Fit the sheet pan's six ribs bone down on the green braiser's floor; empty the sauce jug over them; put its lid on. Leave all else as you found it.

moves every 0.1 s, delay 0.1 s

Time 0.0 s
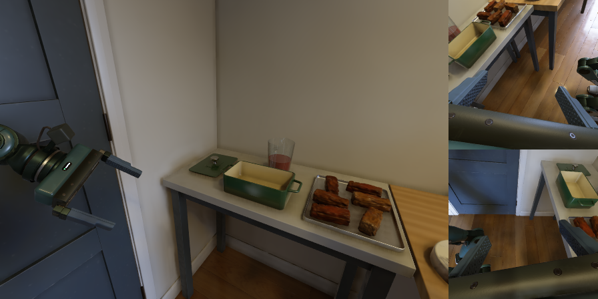C521 R571548295436556552543471585110e633546202 L450561336580558516489540409110e378574274 E515521

hold
E492510
E474534
E454560
E445573
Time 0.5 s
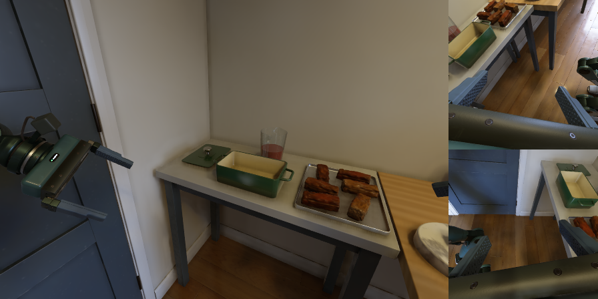C526 R567546299433556548538471588110e634544210 L444559333579558521495540409110e375572267 E511525

E452563
hold
hold
hold
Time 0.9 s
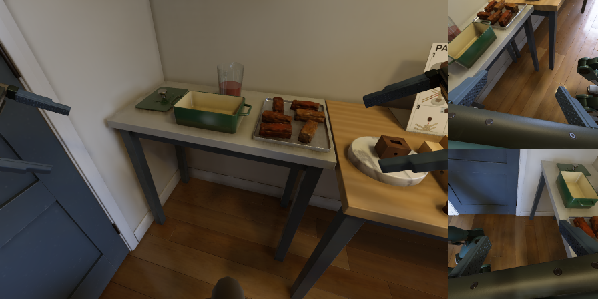C540 R552540312425556534520471593110e635538237 L425553321573558536512540409110e370567244 E500540

hold
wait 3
R500498500 L500498500
R500493500e500493500 L500493500e500493500
R500485500e500483499 L500485500e500485500
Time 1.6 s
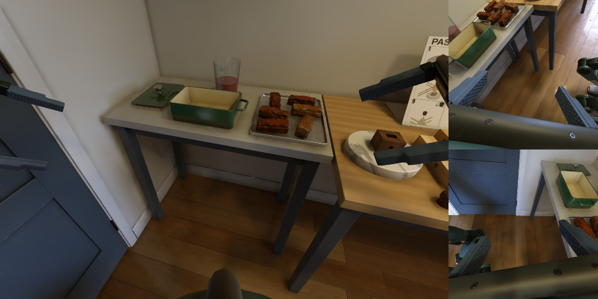C540 R552540312425556534520471593110e635538238 L424553321573558536513540409110e370566244 E500540

R500478500e500479501 L500478500e500478500
R500474500e500482505 L500474500e499475501
R500474500e500482504 L500474500e499475501
R500479500e500480501 L500478500e500478500
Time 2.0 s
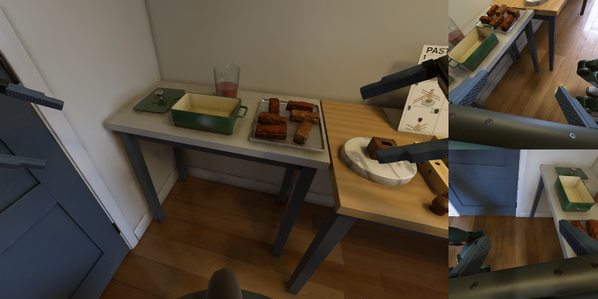C540 R552538312425556534520470593110e635538240 L424552321573558536513540409110e369564244 E500540

R500481500e500479499 L500481500e500481500
R500480500e500479499 L500481500e500481500
R500482500e500479498 L500483500e501482499
R500488500e500478495 L500488500e502486499
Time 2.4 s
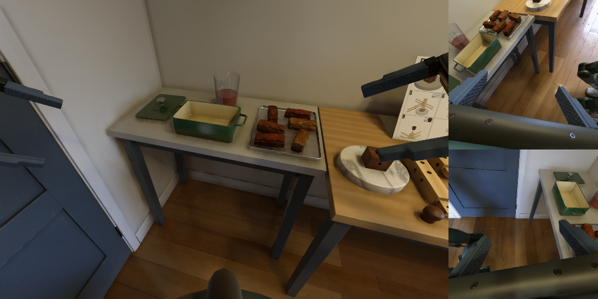C540 R552538312425556534520471593110e635539239 L424552321573558536513540409110e369565244 E500540

Re500487496
L500499500
hold
hold
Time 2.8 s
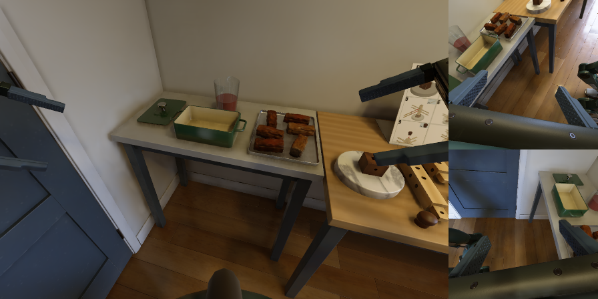C540 R552540312425556534520471593110e635538238 L424553321573558536513540409110e370567243 E500540

hold
R498504508499505500497 L498505499499495498496
R496510516497510501493 L496510499497490496490
R494515521495514501500 L495514498496487494500
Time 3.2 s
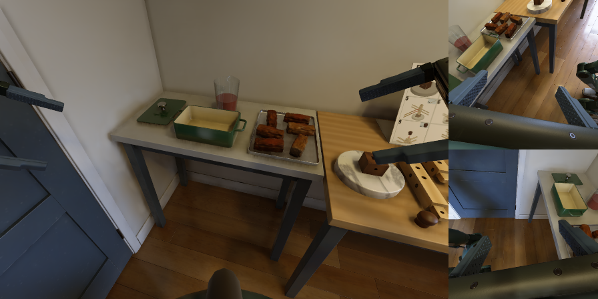C540 R551541315426557537525472593103e634540241 L424555321572557539518539410105e371571242 E500540

R495518525495516501496 L494516497496485493493
R495518526495517500500 L493517497495484493500
R495518526495517500496 L492517498495484493494
R495519526495518501500 L492518498495484493500
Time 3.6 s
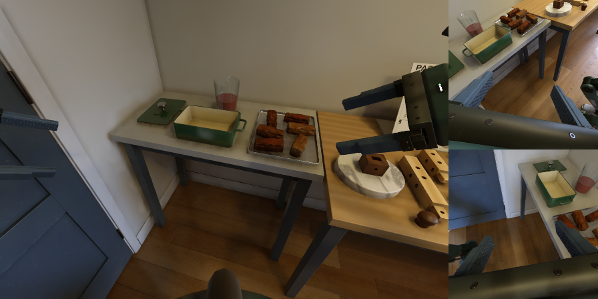C540 R549548324434559547543478588099e633546248 L421561320568553550539531413094e375580236 E500540

R495519526495518501496 L492518497495484493493
R496519525495518501500 L492517496495484493500
R496519525495518501496 L492517497495484493494
R496519525495517500500 L493518497495484493500
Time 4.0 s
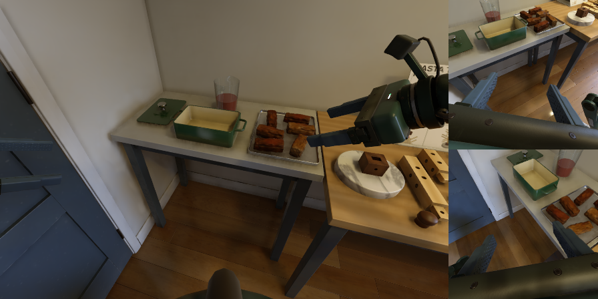C540 R547558336449563559568487573087e628554263 L417569318559550563565518426076e383591226 E500540

R496519525495517500496 L492518497495484493494
R496519525495518501500 L492518497495485493500
R496519524495518501496 L493516497495486494500
R496519524494517501500 L494513497496488495500
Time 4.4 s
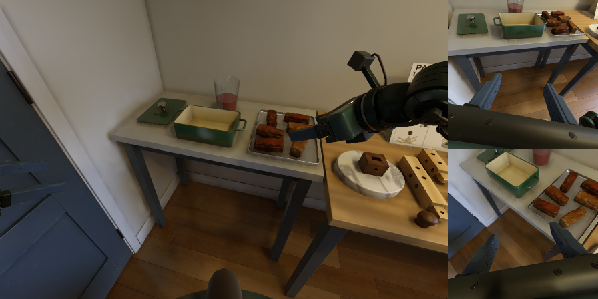C540 R545566347465567565584492554079e620560275 L414577317548549572581505442068e390597218 E500540

R496519524494517501496 L495509498498492497500
R496519524495517500500 L498505499499496499500
R495519523495518500496 L500501500499499499497
R495519523495517501500 L500500500500500500500
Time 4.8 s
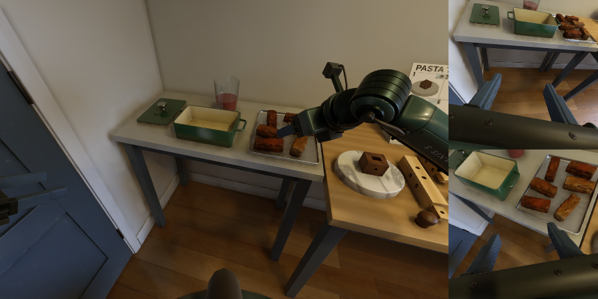C540 R543574356479572566594497534075e613564283 L412580316542550576587500451068e393599215 E500540

R496519523495517501497
R496519523495517501500
R496518521495516501500
R497514516496512500500
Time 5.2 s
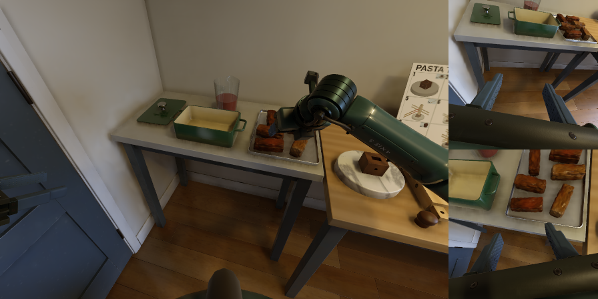C540 R541583368497578563600500505068e599568294 L412580316542550576587500451065e393599215 E500540

R498508510498508500500
R499504505499505500500
R499502502500501500497
R500500500500500500497
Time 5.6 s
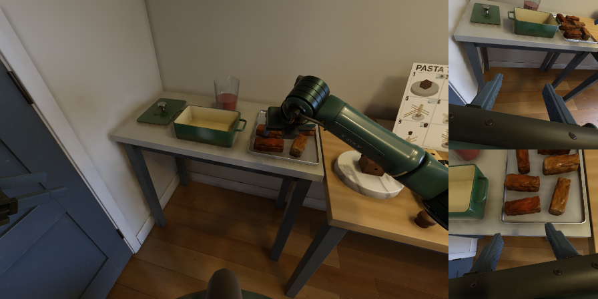C540 R540587372504580560600500494067e595568297 L412580316542550576587500451065e393599215 E500540

hold
hold
hold
B503500500
B511500498
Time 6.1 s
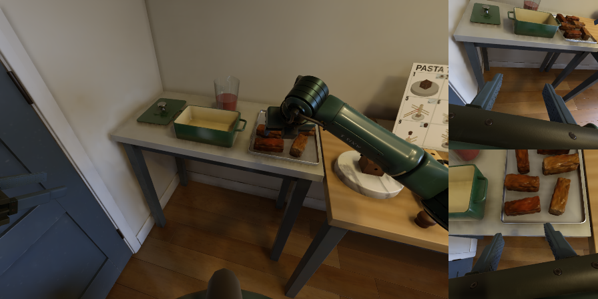C540 R540587371503580560600500494065e595568297 L412580316542550576587500451065e393599216 E500540

B524501496
B536501494
B546502493
B554502491
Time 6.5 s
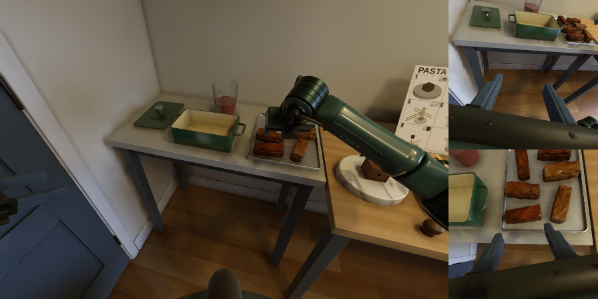C540 R540587371503580560600500494065e595568299 L412580316542550576587500451065e393599219 E500540

B560502490
B564502489
R500501501 B565502490
B562501490
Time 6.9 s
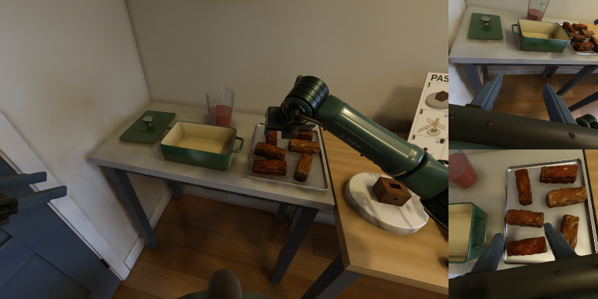C540 R540587371503580560600500494065e595568300 L412580316542550576587500451065e393598219 E500540

B558501491
B552501491
B542502493
B532501495
